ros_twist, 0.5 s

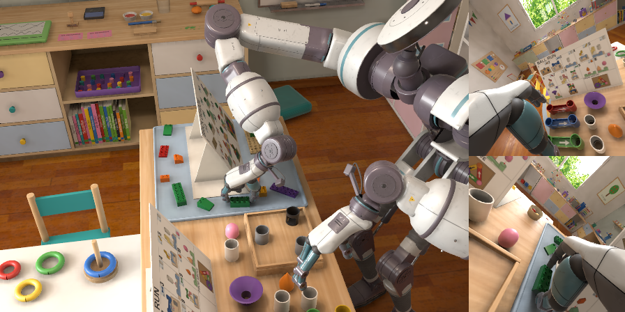R 575 -212 35, -9 -18 -98, 86 -50 1, 39, tips 21 18 153, 22 100 155, 9 55 93. L 661 299 273, 0 0 -100, -100 0 0, 119, tips 22 14 152, 30 -130 154, 6 -130 154. Camera 1243 889 1255, -39 -67 -63, -85 52 -2

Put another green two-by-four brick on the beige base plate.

right_twist: {linear: {x: 0.000, y: 0.000, z: 0.000}, angular: {x: 0.00, y: 0.00, z: 0.00}}
right_gripper: {position: 0.021}
right_thumb: {thumb_x: 0.002, thumb_y: 0.036, thumb_z: -0.006}
right_index: {index_x: 0.004, index_y: -0.036, index_z: -0.006}
right_middle: {middle_x: 0.000, middle_y: 0.000, middle_z: -0.013}
left_twist: {linear: {x: 0.000, y: 0.000, z: 0.000}, angular: {x: 0.00, y: 0.00, z: 0.00}}
left_gripper: {position: 0.119}
left_thumb: {thumb_x: 0.000, thumb_y: 0.000, thumb_z: 0.000}
left_index: {index_x: 0.000, index_y: 0.000, index_z: 0.000}
left_middle: {middle_x: 0.000, middle_y: 0.000, middle_z: 0.000}
